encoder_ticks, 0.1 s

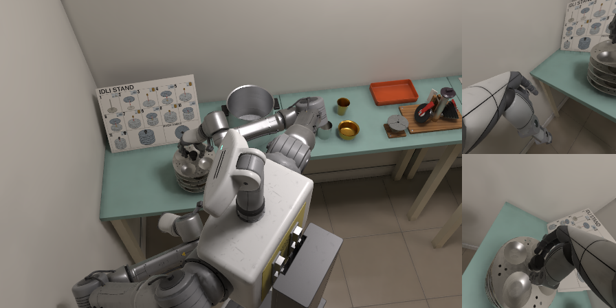R joints 9 63 -36 127 31 -58 40, 516 -321 172, 0 -1 -100, 95 32 -1, 41, tips 14 22 134, 26 80 135, 7 80 135, -11 44 68. L joints 51 24 -103 128 4 -103 136, 397 -44 145, 6 -25 -97, -97 -22 0, 61, tips 10 1 134, 16 -103 136, 7 -47 80, -11 -44 71. Torso joints 942. Base. Camera -208 413 1564, 35 -47 -81, -84 -54 -5
2155,2767,1637,3494,2396,1390,2502,41,14,22,134,26,80,135,7,80,135,-11,44,68,2626,2317,881,3500,2089,881,3593,61,10,1,134,16,-103,136,7,-47,80,-11,-44,71,942,0,0,2048

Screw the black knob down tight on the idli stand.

2262,2879,1543,3448,2703,1575,2140,41,14,22,134,26,80,135,7,79,135,-11,43,70,2627,2318,882,3500,2089,882,3593,61,10,2,134,16,-104,136,7,-47,81,-11,-44,72,941,0,0,2048
